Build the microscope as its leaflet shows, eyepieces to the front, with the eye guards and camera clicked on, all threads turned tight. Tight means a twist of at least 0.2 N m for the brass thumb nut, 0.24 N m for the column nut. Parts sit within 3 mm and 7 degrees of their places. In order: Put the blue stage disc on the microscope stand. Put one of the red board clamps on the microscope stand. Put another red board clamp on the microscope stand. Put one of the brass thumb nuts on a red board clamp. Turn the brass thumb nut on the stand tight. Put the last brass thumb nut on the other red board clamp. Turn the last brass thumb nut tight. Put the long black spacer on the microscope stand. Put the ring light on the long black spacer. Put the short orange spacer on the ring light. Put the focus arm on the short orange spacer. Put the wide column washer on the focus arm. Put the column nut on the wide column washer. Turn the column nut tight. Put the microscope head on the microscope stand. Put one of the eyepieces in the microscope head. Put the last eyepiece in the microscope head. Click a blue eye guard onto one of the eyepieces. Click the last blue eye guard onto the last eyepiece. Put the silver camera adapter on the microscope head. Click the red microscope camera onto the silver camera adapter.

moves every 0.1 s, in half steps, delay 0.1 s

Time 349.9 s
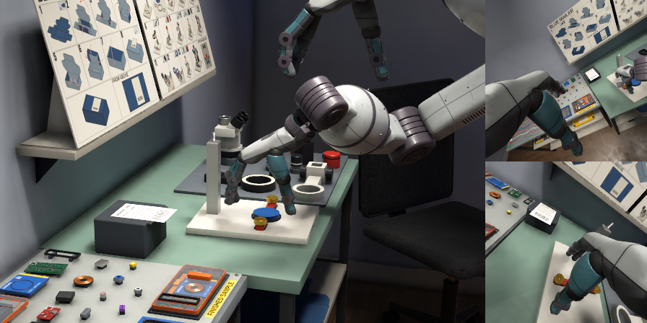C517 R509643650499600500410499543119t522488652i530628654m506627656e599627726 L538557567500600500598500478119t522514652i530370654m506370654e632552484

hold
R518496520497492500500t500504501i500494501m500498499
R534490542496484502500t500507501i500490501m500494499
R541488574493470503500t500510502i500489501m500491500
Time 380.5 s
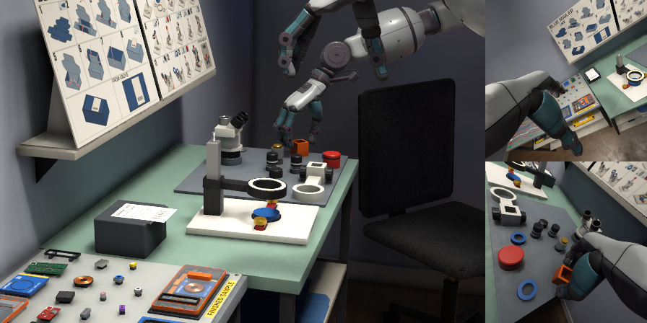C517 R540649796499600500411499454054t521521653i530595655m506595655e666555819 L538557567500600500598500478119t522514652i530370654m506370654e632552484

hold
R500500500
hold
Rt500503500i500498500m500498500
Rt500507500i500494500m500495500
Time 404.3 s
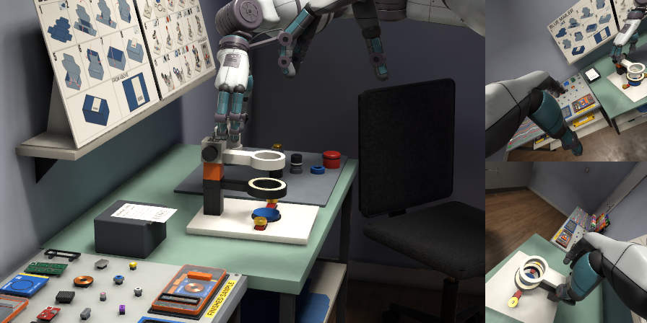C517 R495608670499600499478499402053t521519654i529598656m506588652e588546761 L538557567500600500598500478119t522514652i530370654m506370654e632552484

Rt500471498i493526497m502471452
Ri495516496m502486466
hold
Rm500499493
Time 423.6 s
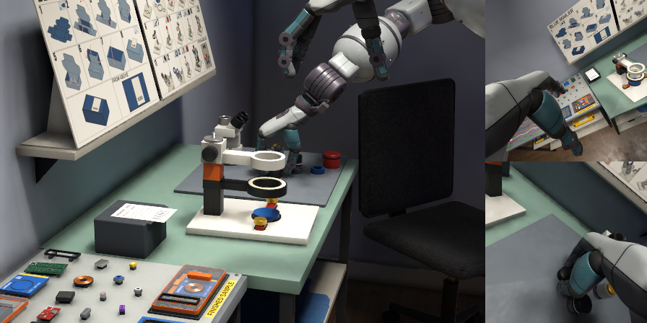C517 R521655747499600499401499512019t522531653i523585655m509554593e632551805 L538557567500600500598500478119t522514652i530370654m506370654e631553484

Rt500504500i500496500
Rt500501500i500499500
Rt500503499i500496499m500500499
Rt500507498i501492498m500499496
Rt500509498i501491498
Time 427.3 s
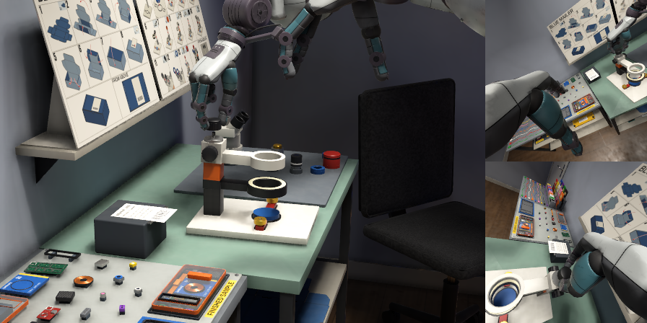C517 R483604673500600500426500432015t521533653i523582655m509556579e589534761 L538557567500600500598500478119t522514652i530370654m506370654e632552484

R500504503
R502508504
R502512501
R500512500
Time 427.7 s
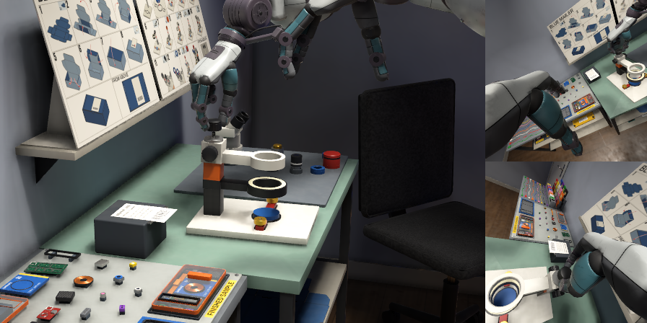C517 R483604673500600500426500432015t521533653i523582655m509556579e590535761 L537557567500600500598500478119t522514652i530370654m506370654e632552484

R500512500
R500512500
R500510500
R500506500
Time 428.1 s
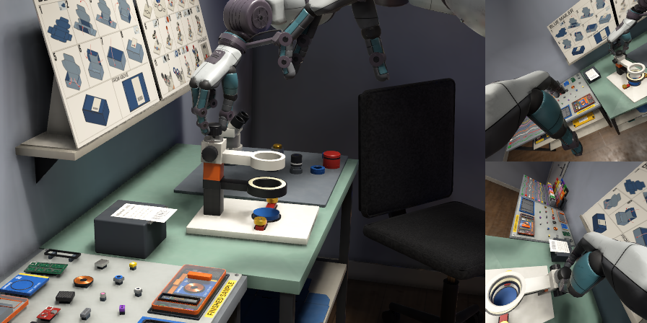C517 R483607673500600500426500432015t521533653i523582655m509556579e589536761 L538557567500600500598500478119t522514652i530370654m506370654e632552484

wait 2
Rt501506499i501495499m500500501
Rt500496500i500504500m500500503
Rt498495500i502505500m500500504
Rt492497500i508502500
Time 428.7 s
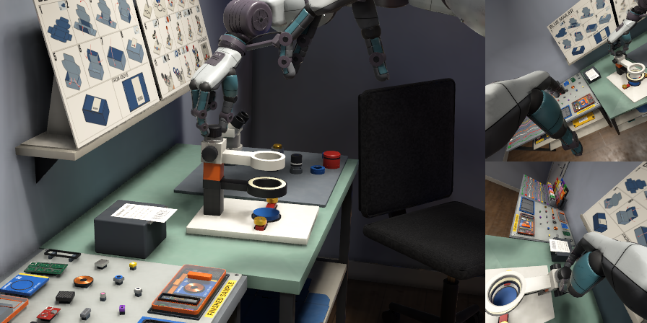C517 R483608673500600500426499432016t521533653i523583655m509556580e589536761 L538557567500600500598500478119t522514652i530370654m506370654e632552484

Rt484503500i515497500m500500503
Rt481509500i517491500
Rt487511500i512490500m500500502
Rt497511500i504491499
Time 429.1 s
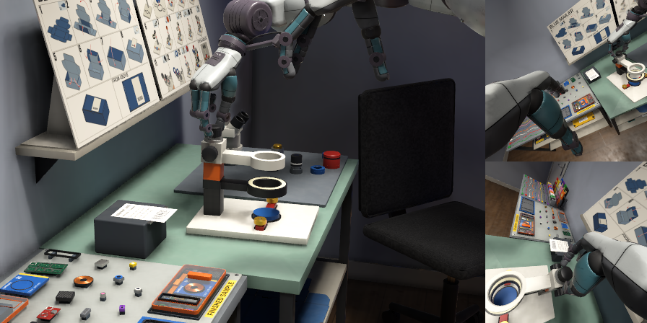C517 R483608673500600500426500432015t505533653i538582655m509556584e589536761 L538557567500600500598500478119t522514652i530370654m506370654e632552484

Rt505511499i496490498m500500501
Rt509511499i493489497m500500501
Rt510506500i495493498m500500501
Rt510505500i495494498m500500501
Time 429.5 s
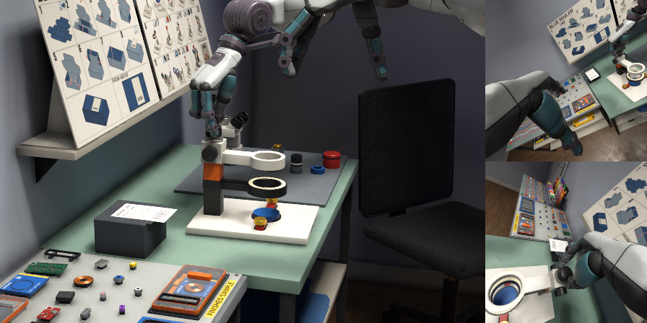C517 R483608673500600500426500432001t502543653i541573654m509556586e589536761 L538557567500600500598500478119t522514652i530370654m506370654e632552484

Rt511505500i494494498
Rt512505499i493495498m500500501
Rt513505498i492495497
Rt513506498i491494497
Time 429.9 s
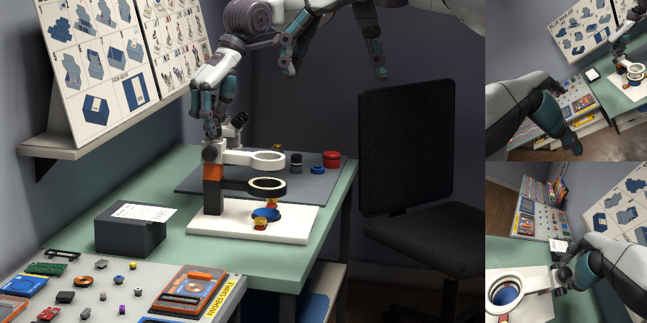C517 R483608673500600500426500432006t506539654i537577655m509556587e589536761 L537557567500600500598500478119t522514652i530370654m506370654e632552484

Rt513507497i492493497
Rt512509497i493492497
Rt510510497
Rt504499500i497501500
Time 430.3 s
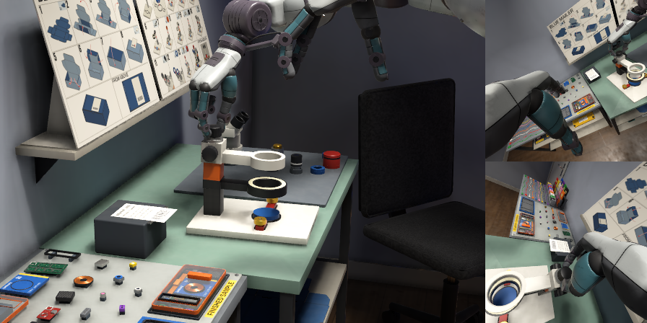C517 R483608673500600500426499432014t517534653i526581655m509556587e589537761 L537557567500600500598499478119t522514652i530370654m506370654e632552484

Rt501496500i498504500
Rt500495500i499505500
Rt495497500i505503500
Rt488502500i513498500
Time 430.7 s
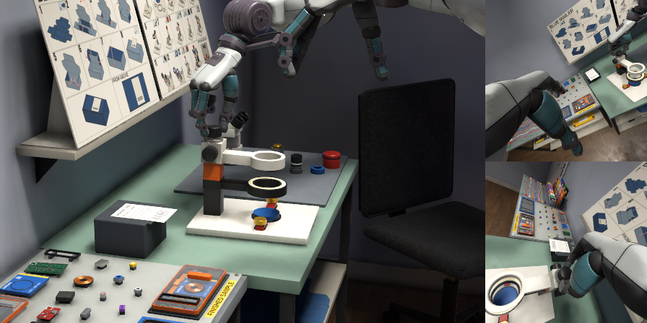C517 R483608673500600500426499432019t521530653i523585654m509556587e589536761 L538557567500600500598500478119t522514652i530370654m506370654e632552484

Rt482508500i517493500
Rt484511500i515490500
Rt492510500i507491500
Rt502510500i499490499
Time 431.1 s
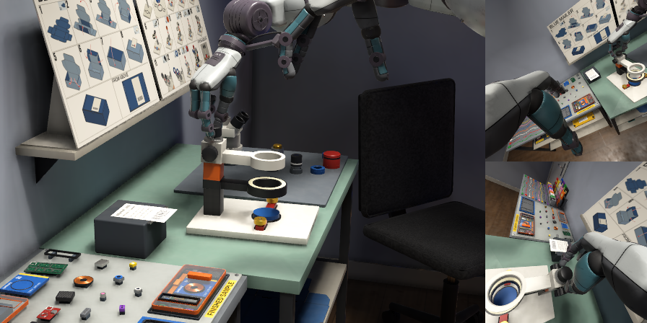C517 R483608673500600500426500432012t502535654i541580655m509556587e589536761 L537557567500600500598500478119t522514652i530370654m506370654e632552484

Rt509511499i494489497
Rt510507500i494492498
Rt510506500
Rt510505500i494494498
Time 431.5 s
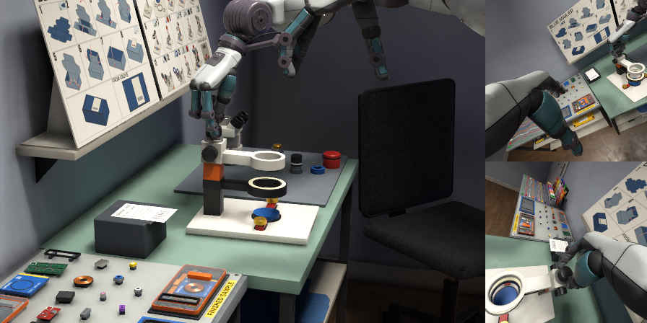C517 R483608673500600500426500432001t503542653i541573654m509556587e589536761 L538557567500600500598500478119t522514652i530370654m506370654e632552484

Rt511505499i493494497
Rt512505498i492495497
Rt513506498i492494497
Rt513507497i492493497
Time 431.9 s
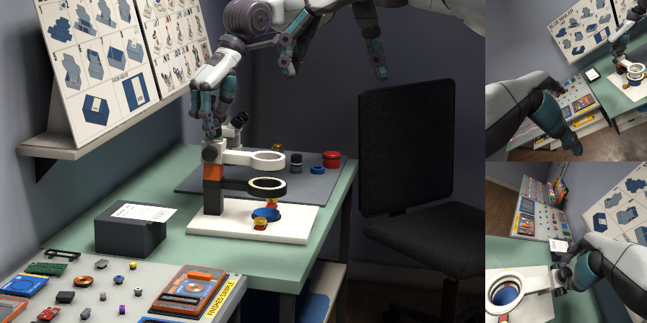C517 R483608673500600500426500432008t508538654i536578655m509556587e589536761 L537557567500600500598500478119t522514652i530370654m506370654e632552484

Rt513508497i493492497
Rt511510497i494491497
Rt505499500i495501500
Rt503497500i498503500
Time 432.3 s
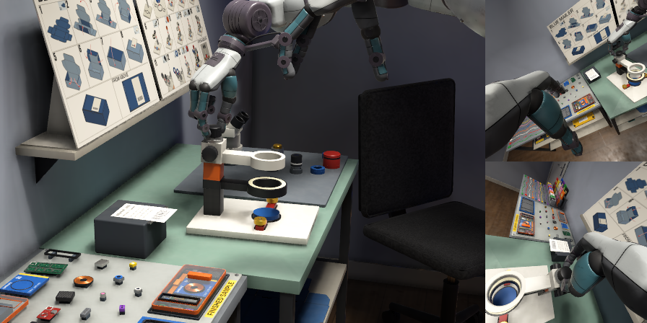C517 R483608673500600500426499432014t519534653i525581654m509556587e589537761 L537557567500600500598499478119t522514652i530370654m506370654e632552484

Rt501495500i499505500
Rt498497500i503503500
Rt490500500i509500500
Rt483505500i516495500
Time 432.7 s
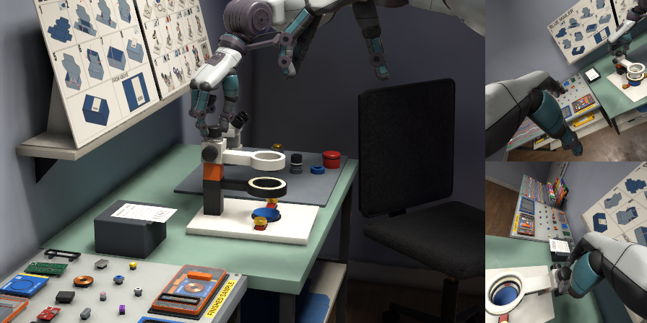C517 R484608673500600500426500432021t520529653i524586655m509556587e589536761 L538557567500600500598500478119t522514652i530370654m506370654e632552484

Rt482510500i517491500
Rt489511500i511490500
Rt499511499i502491499
Rt507511499i495490498
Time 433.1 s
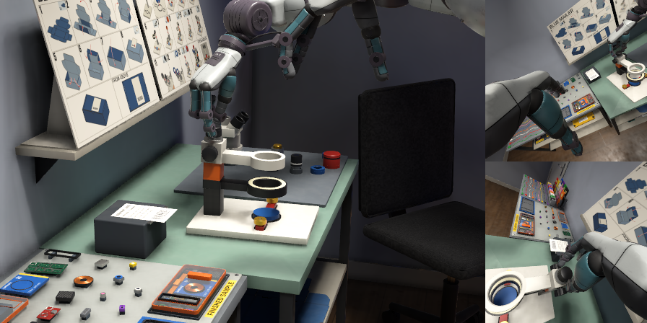C517 R483608673500600500426500432009t500537654i543578655m509556587e589536761 L538557567500600500598500478119t522514652i530370654m506370654e632552484

Rt509510499i493490497
Rt510505500i495493498
R500500500i495494498
Rt511505500i494494498
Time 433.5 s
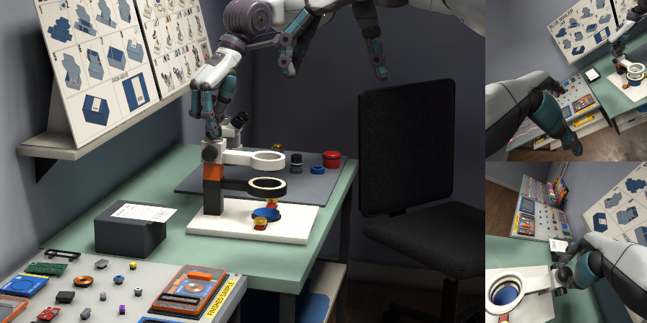C517 R483608673500600500426500432002t503542653i540574655m509556587e589536761 L538557567500600500598500478119t522514652i530370654m506370654e632552484

Rt512505499i493495497
Rt513505498i492495497
Rt514506498i491494497
Rt513507497i491493497
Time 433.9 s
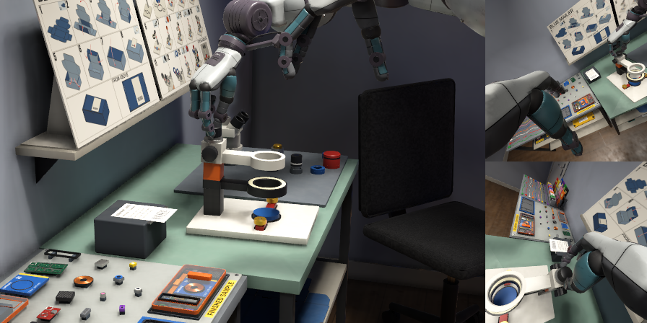C517 R483608673500600500426500432009t509538653i535579655m509556587e589536761 L537557567500600500598500478119t522514652i530370654m506370654e632552484

Rt512509497i493491497
Rt510510497
Rt504498500i498502500
Rt501495500i499505500
